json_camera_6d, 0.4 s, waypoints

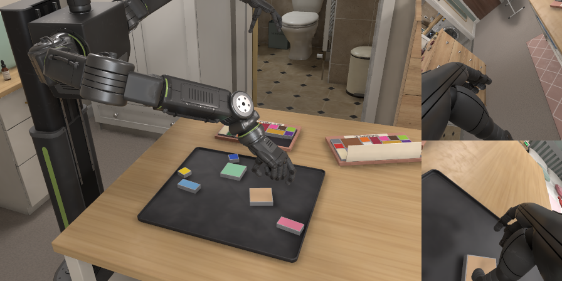R 153 93 1003, 4 86 51, 87 21 -44, 41, tips 13 3 98, 12 76 98, 5 37 62, -8 34 55, -18 33 50. L 190 -389 1449, 5 86 51, -100 3 5, 81, tips 13 10 103, 18 -89 104, 3 -90 105, -11 -90 102, -24 -88 86. Base. Camera 1496, -5 -86 -50
{"right": {"position": [0.153, 0.093, 1.003], "rotation": [0.488, -0.460, 0.742, 0.872, 0.214, -0.441], "gripper": 0.041, "thumb": [0.013, 0.003, 0.098], "index": [0.012, 0.076, 0.098], "middle": [0.005, 0.037, 0.062], "ring": [-0.008, 0.034, 0.055], "little": [-0.018, 0.033, 0.050]}, "left": {"position": [0.190, -0.389, 1.449], "rotation": [-0.027, 0.510, -0.860, -0.999, 0.027, 0.047], "gripper": 0.081, "thumb": [0.013, 0.010, 0.103], "index": [0.018, -0.089, 0.104], "middle": [0.003, -0.090, 0.105], "ring": [-0.011, -0.090, 0.102], "little": [-0.024, -0.088, 0.086]}, "base": [0.000, 0.000, 0.000]}

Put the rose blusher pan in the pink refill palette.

{"right": {"position": [0.172, 0.158, 0.908], "rotation": [0.528, -0.443, 0.725, 0.848, 0.228, -0.478], "gripper": 0.040, "thumb": [0.013, 0.003, 0.097], "index": [0.012, 0.076, 0.098], "middle": [0.005, 0.037, 0.061], "ring": [-0.008, 0.034, 0.055], "little": [-0.018, 0.033, 0.050]}, "left": {"position": [0.190, -0.389, 1.449], "rotation": [-0.027, 0.510, -0.860, -0.999, 0.027, 0.047], "gripper": 0.081, "thumb": [0.013, 0.010, 0.103], "index": [0.018, -0.089, 0.104], "middle": [0.003, -0.090, 0.105], "ring": [-0.011, -0.090, 0.102], "little": [-0.024, -0.088, 0.086]}, "base": [0.000, 0.000, 0.000]}
